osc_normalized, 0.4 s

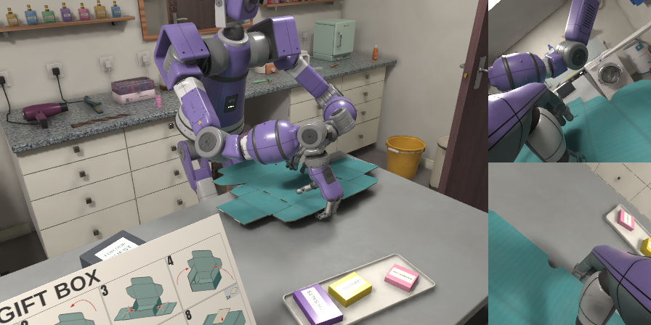R 565 -52 864, -34 -3 -94, 94 8 -34, 71, tips -4 -27 113, 21 60 125, 4 59 125, -13 60 122. L 376 26 894, 1 -51 -86, -3 86 -51, 52, tips 15 -13 125, 21 -80 125, 4 -80 125, -12 -81 122. Base. Camera 1214 -752 1467, -74 51 -44, 58 82 -3

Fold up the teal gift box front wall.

[-0.003, -0.001, 0.003, 0.000, 0.000, 0.000, -0.49, 0.000, 0.000, 0.000, 0.001, -0.009, 0.001, 0.000, 0.000, 0.000, 0.000, 0.000, 0.000, 0.052, -0.010, -0.185, 0.009, 0.001, -0.002, -0.08, 0.000, 0.000, 0.000, 0.000, 0.000, 0.000, 0.000, 0.000, 0.000, 0.000, 0.000, 0.000, 0.000, 0.000, 0.000]
